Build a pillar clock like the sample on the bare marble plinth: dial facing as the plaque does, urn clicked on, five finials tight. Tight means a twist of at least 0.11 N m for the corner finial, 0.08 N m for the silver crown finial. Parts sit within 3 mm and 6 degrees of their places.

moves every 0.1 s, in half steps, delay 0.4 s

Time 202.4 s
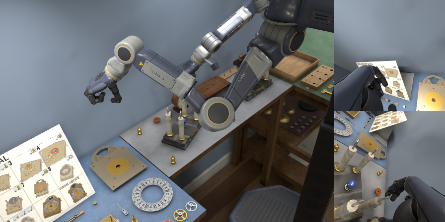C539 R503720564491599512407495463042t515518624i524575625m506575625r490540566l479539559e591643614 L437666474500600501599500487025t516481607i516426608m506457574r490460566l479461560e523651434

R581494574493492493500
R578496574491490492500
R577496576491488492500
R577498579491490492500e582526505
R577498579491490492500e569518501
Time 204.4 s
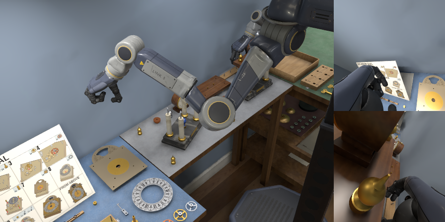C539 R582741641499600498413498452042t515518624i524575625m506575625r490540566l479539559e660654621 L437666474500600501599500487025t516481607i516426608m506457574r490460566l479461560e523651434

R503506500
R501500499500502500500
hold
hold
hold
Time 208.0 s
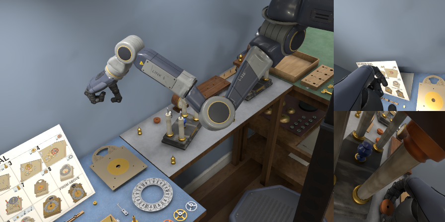C539 R588760645499600503410500457027t515525624i524568625m506568625r490540563l479539557e656664614 L437666474500600500599500487025t516481607i516426608m506457574r490460566l479461560e523651434

R455414478496482499500r500501497l500501498
R444414473496484499500e476454538
R435418470497486497500e465454538
R431426466497488497500r500501499l500501499e458458534
R428432461497490497500
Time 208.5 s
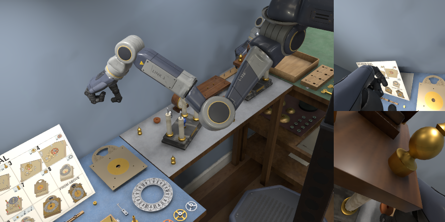C539 R584746642498600502413499450027t515525624i524567625m506567625r490541559l479540553e660657619 L437666474500600500599500487025t516481607i516426608m506457574r490460566l479461560e523651434

R427438452499492499500
R430448441r500501499e453474519
R433458431500502500500e457476515
R439468422501504501500e455480510
R443476415503506503500e454480509
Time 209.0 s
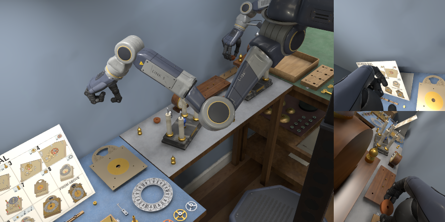C539 R566724634501600499421500439027t515525624i524567625m506567625r490542557l478541551e651645628 L437666474500600500599500487025t516481607i516426608m506457574r490460566l479461560e523651434

R447482410503510503500e452480508
R451488406502512504500e445476507
R456492403502512504500e435472503
R459492403501512501500e425466499
R459492403501514501500e415464492
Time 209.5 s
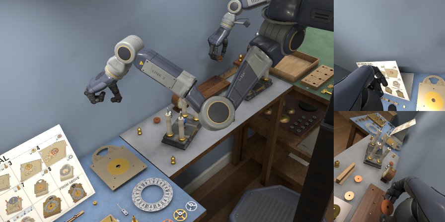C539 R547714614501600500420501440027t515525624i524567625m506567625r490542556l478541551e639638632 L437666474500600500599500487025t516481607i516426608m506457574r490460566l479461560e523651434

R458492401501514501500e412472484
R456490403500512503500e415494474
R456488403500512503500e426518468
R458486404500512500500e432530462
R461484410500512500500e432528456
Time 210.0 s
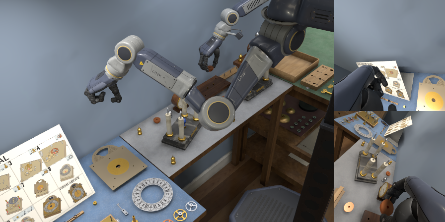C539 R534712588500600502414501449027t515525624i524567625m506567625r490542556l478541551e620629632 L437666474500600500599500487025t516481607i516426608m506457574r490460566l479461560e523651434

R464484415501512501500e436522455
R472492430500510503500e449520458
R482504454
R493508475
R501504490500502500500
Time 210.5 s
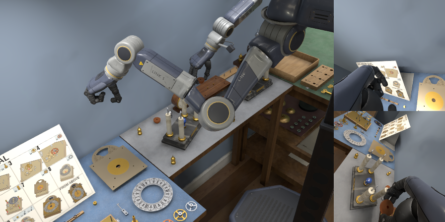C539 R521709561499600503409501459027t515525624i524567625m506567625r490542556l478541551e598632623 L437666474500600500599500487025t516481607i516426608m506457574r490460566l479461560e523651434

hold
hold
hold
R503498500
hold
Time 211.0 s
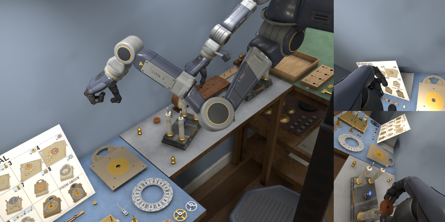C539 R516709550499600503407500464027t515525624i524567625m506567625r490542556l478541551e590636616 L437666474500600501599500487025t516481607i516426608m506457574r490460566l479461560e523651434

R501502501
R503506503
R504508501
R503506500
R503508500
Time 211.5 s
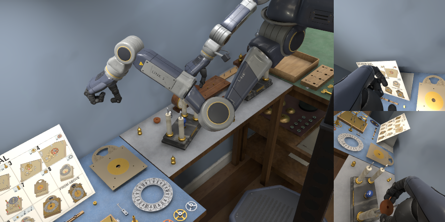C539 R516710550499600503407500464027t515525624i524567625m506567625r490542556l478541551e590636616 L437666474500600501599500487025t516481607i516426608m506457574r490460566l479461560e523651434

R503508500
R503508500
R503510500
R503510500
R503516500
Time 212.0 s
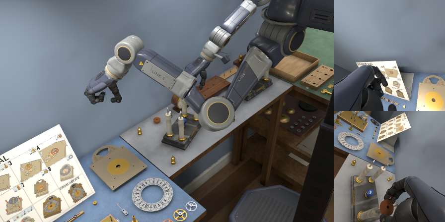C539 R516712550499600503407500464027t515525624i524567625m506567625r490542556l478541551e590638615 L437666474500600501599500487025t516481607i516426608m506457574r490460566l479461560e523651434

R503524500
R503528500
R501524501
R501518501e498504496
hold
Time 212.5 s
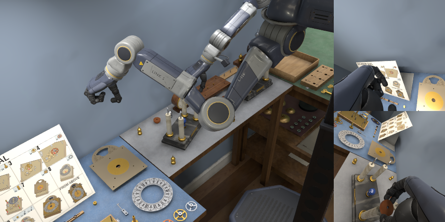C539 R516716550499600503407500464027t515525624i524567625m506567625r490542556l478541551e591640614 L437666474500600501599500487025t516481607i516426608m506457574r490460566l479461560e523651434

R503500500t501515496i499494498r499501500
hold
hold
Lt500500501i500499502m500500501
Lt501504508i500492510m499499512
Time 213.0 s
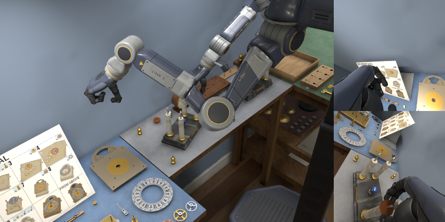C539 R516721550499600503407500464027t515525624i524567625m506567625r490543556l478541551e591643613 L437666474500600501599500487025t516481607i516426608m506457574r490460566l479461560e523651434

Lt503514515i501481516m498490532
Lt499525515i505474513m499461546
Lt498525508i507480506m501441537
Lt499516501i506492501m502456517
Lt499506499i503497499m502475501
Lt499503499m500489499
hold
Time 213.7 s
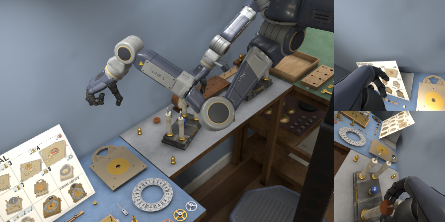C539 R516721550499600503407500464027t515525624i524567625m506567625r489543556l478541551e591643613 L437666474500600501599500487068t517500624i519401625m504434617r490460566l479461560e523651434

hold
hold
hold
Rt501513497i500494499m500495498 L508510512t500496501i500502501m500502500
Rt500506499i500497500m500498500 L514524526500502500500t500484502i500515502m500511501
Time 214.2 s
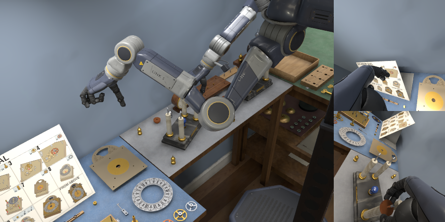C539 R516721550499600503407500464027t515525624i524567625m506567625r489543556l478541551e591643613 L437666474500600501599500487096t515512623i523395624m506394625r490460566l479461560e523651434

Rt500499500i500501500m500501500 L519540542503502500500t500483501i500517501m500513500
R503496500t500498500i499502500m500502500 L523550551503502500500t500486500m500512500
R503486500t500497500i500503500m500503500 L527556557503502500500t500489500i500511500m500511500
R503472503t500497500i500504500m500504500 L527558560503502500500t500487500i500513500m500512500e514532521
R503456508499508501500t500496500i500505500m500506500r500499502l500499502 L527560563503502500500t500491500m500512500e512530522
R505444518499516501500i500505500r500500504l500499503 L527560563503502500500i500505500m500511500e512532525
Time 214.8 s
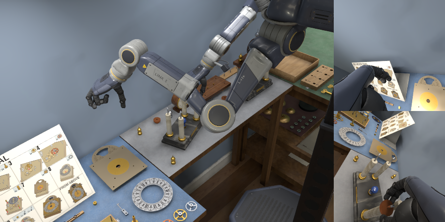C539 R516721550499600503407500464030t515523625i524568625m506568625r489543556l478541551e591643613 L440673481500600502599500486074t515497624i523410625m506405625r490460566l479461560e524655436

R519440539499524501500r500499504l501497504 L528560561503502500500t500497500i500502500m500505500e513530528
R535444559499532501500r501497504l501499505 L527560560503504500500t500501500m501500500
R553458576499534499500r501497504e563490544 L528560561t501496500i500504500m500501500r500500499l500500499
R564474584499532499500r500498504l500501503e573488545 L528560561503502500500t500499500i500501500m500502500r499500500l500499500
R569480585501530499500r500500502l500500502 L527560560503502500500t500496500i500502500m500503500r500500499
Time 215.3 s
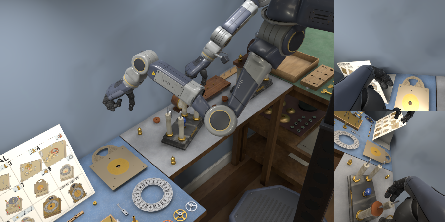C539 R516710553498600502404499472041t514518624i524574625m506575625r490543559l478540554e592640616 L446690498501600504599500485046t515484624i523423625m506422625r490460566l479461560e528665442

R569482585501530499500r500500502 L527560560503502500500t499500500i500499500m500501500r500500501
R569482585499532499500e590492529 L527560560503502500500t500501500
R572480585499532499500r500501501e592482524 L527560560t500501500l500501500
R569478585500532497500r500501501e590482517 L527560560503502500500
R569480585500534497500e588482510 L525560558503504500500
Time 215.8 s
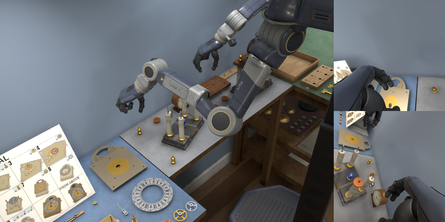C539 R531701574499600502400499502042t514518624i524575625m506575625r490540564l478539559e611637628 L453708515502600506598500482041t515481624i523426625m506425625r490460566l479460560e532672450

R567480583499534499500e591482505 L525560558
R569482582500532500500e592480497 L525562558504502501500
R570482583500532500500e590476490 L525562558504502501500
R570482583500532497500 L525560558503502500500
R570482581499534499500 L525560558503502500500
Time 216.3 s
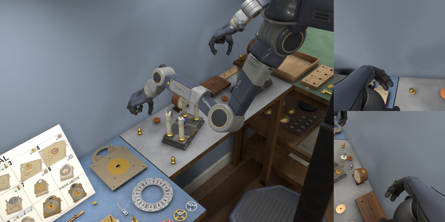C539 R550695598500600501406500533042t514518624i524575625m506575625r490540566l478539559e637634633 L459725531503600508598499479042t515482624i523425625m506425625r490460567l478461560e534677459

R571482579500534500500e577476475 L524562557504502501500
R576482577500534500500 L524560554504502501500
R577482573500534500500 L522556550503502500500
R575484563500532500500 L516546533503502500500
R570486554500528500500e552480467 L508534518
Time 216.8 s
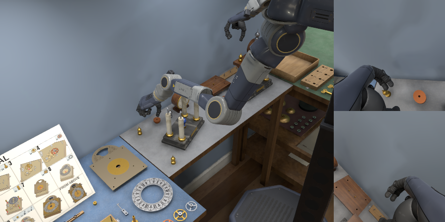C539 R569690621500600500421500561042t514518624i524575625m506575625r490540566l478539559e663628630 L466742548503599511597500477042t515482624i523425625m506425625r490460567l478461560e534678470

R557490539500522500500e537480474 L503518506
R539492525501514499500
R519494512501508499500
hold
R500500497
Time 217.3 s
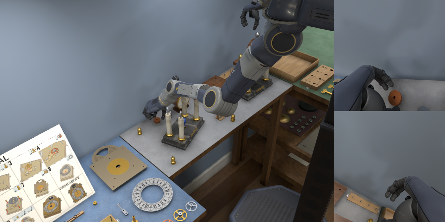C539 R589686640499600499442500582042t514518624i524575625m506575625r490540566l478539559e682623620 L470755559503599513597500476042t515482624i523425625m506425625r490460567l478461560e532678481

hold
hold
hold
R501498496
R500498494 L498498496
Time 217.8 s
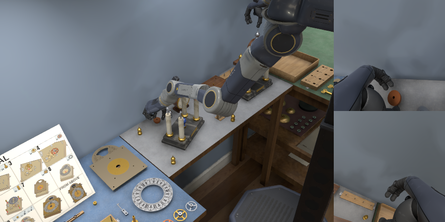C539 R593686642500600500447500585042t514518624i524575625m506575625r490540566l478539559e685621617 L470756559503599513597500476042t515482624i523425625m506425625r490460567l478461560e532678481

hold
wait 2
L503508497
L503516497
L501518499501500499500e493492510
L499514499
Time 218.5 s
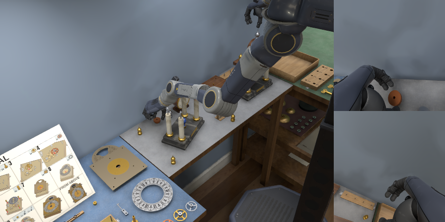C539 R592686642500600500447500585042t514518624i524575625m506575625r490540566l478539559e685621618 L470756558503599513597500476042t515482624i523425625m506425625r490460567l478461560e532678481

L500508497
hold
hold
hold
Lt500495500i500505500m500505500
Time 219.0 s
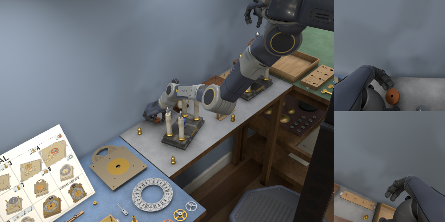C539 R593686642500600500447500584042t514518624i524575625m506575625r490540566l478539559e685621618 L470759558504599513597500476042t515482624i523425625m506425625r490460567l478461560e531677483

hold
Lt500495500i500505500m500505500
Lt500496500i500505500m500505500
Lt500496500i500505500m500505500
Lt500501500i501500500m500505500
Lt500497499i500502499m500501499r500500499
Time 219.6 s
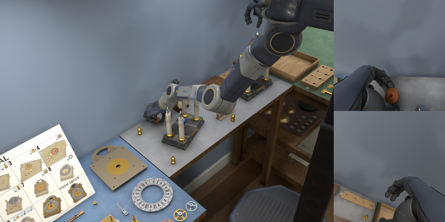C539 R593686642500600500447500584042t514518624i524575625m506575625r490540566l478539559e685621618 L470760558504599514597499476034t515478624i523429625m506429625r490460567l478461560e531677483

Lt501491498i500504499m500503498r500500498l500499498
Lt501485497i499507499m500504498r500500497l501500497
Lt501489498i499505499r500500497l501499497
L501488496r500500497l501499497
L503474494500504500500i499506499r500500497
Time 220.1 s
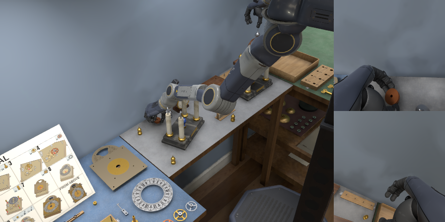C539 R593686642500600500447500584042t514518624i524575625m506575625r490540566l478539559e685621618 L470760558504599513597499476030t515477624i524432625m506433625r490460566l478461560e531677483

L508456488500512500500r500500497l500500498
L516440479500520500500r500500497l500500498
L521428471500528500500t501488497i499507498m500506498l500500498e509504435
L525420464500536500500t501487497i499508498r500499497l500499498e505496429
L527418459500538500500t501486497l500499498e505492429
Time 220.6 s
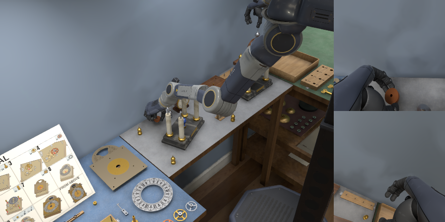C539 R592686642500600500447500584042t514518624i524575625m506575625r490540566l478539559e685621618 L470756558504599513596499473028t515475624i524432626m506433625r490460561l479460555e532677481

L528420458501538499500e501486433
L529420456500538497500r500499499l500499499e496480436
L529418456499538499500e490472440
L528420455500538500500e486466441
L525422452501538499500t502486497r499499499
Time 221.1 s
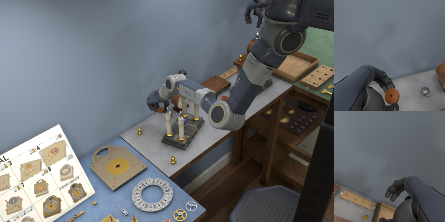C539 R593686642500600500447500584042t514518624i524575625m506575625r490540566l478539559e685621618 L477736549507599512585500447027t515475624i524433626m506433625r490459557l478459552e535678463

L519432447500538497500
L510446439500536497500
L502466442500528497500
L498490455501518499500
L499504475500510500500
